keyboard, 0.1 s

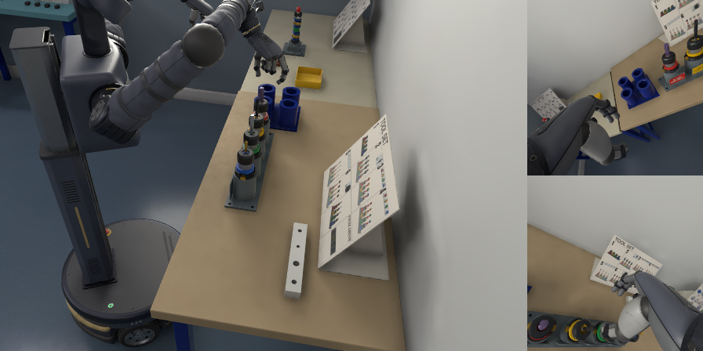R 53 607 1193, 0 100 0, 89 0 -45, 59, tips 15 10 124, 24 84 126, 6 84 125, -10 40 66, -21 39 59. L -185 633 1551, 0 100 0, -100 0 -5, 46, tips 15 -16 124, 24 -77 125, 6 -78 125, -10 -40 66, -21 -39 59. Base. Camera 937, 4 65 76, 100 -6 0

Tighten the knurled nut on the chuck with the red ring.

R> d3 r7 s11 q4
